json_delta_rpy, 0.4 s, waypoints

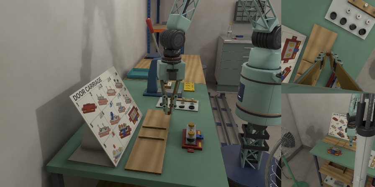R 568 465 869, 0 0 -100, -97 -26 0, 15. Base. Camera 506 1465 1338, 19 -91 -36, -98 -20 -1

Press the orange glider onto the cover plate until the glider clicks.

{"arm": {"position": {"x": -73.3, "y": 102.7, "z": 31.2}, "rotation": {"roll": 0.2, "pitch": 0.4, "yaw": -0.5}, "grip": 0.04}, "base": {"forward": 0.0, "left": 0.1, "turn_left": 0.0}}
